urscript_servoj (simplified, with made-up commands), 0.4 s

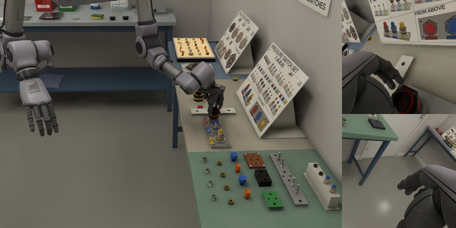R joints -22 12 135 6 -76 9, 350 -300 213, 0 0 -100, 100 0 0, 96, tips 15 -12 123, 26 105 124, 5 106 125, -16 106 122, -40 102 103. L joints 4 1 80 -33 -99 114, 370 380 68, 0 0 -100, 43 -91 0, 62, tips 15 -8 124, 24 -86 126, 5 -85 125, -11 -40 66, -27 -38 59. Torso joints 694. Base. Camera 1361 -521 781, -72 49 -49, 56 83 1
right: servoj([-0.3764, 0.2071, 2.3564, 0.1118, -1.3260, 0.1491])
right: rq_move(0)
right: set_thumb([0.015, -0.012, 0.123])
right: set_index([0.026, 0.105, 0.124])
right: set_middle([0.005, 0.106, 0.125])
right: set_ring([-0.016, 0.106, 0.122])
right: set_little([-0.040, 0.102, 0.103])
left: servoj([0.0682, 0.0100, 1.3889, -0.5709, -1.7356, 1.9916])
left: rq_move(90)
left: set_thumb([0.015, -0.008, 0.124])
left: set_index([0.024, -0.086, 0.126])
left: set_middle([0.005, -0.085, 0.125])
left: set_ring([-0.011, -0.040, 0.066])
left: set_little([-0.027, -0.038, 0.059])
set_torso([0.694])
set_base([0.000, 0.000, 0.0000])

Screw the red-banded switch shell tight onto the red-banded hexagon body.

left: servoj([0.0715, 0.0107, 1.3775, -0.5673, -1.7342, 2.0022])
left: rq_move(112)
left: set_thumb([0.015, -0.012, 0.124])
left: set_index([0.024, -0.082, 0.126])
left: set_middle([0.005, -0.080, 0.125])
set_base([0.000, 0.000, 0.0003])
